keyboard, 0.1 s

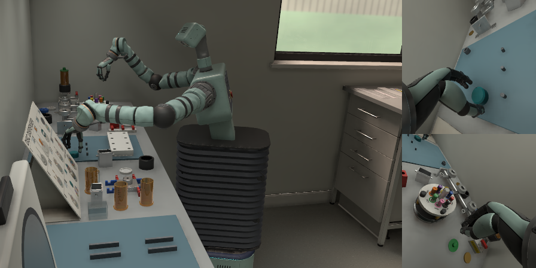R -484 523 2349, 0 100 0, -82 0 -58, 0, tips 14 34 104, 18 45 105, 4 44 104. L -471 668 1687, 0 100 0, 87 0 -49, 52, tips 13 -7 104, 20 -72 105, 5 -71 105. Base. Camera 713, 2 32 95, 100 -6 0

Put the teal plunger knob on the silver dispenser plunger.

L> w1
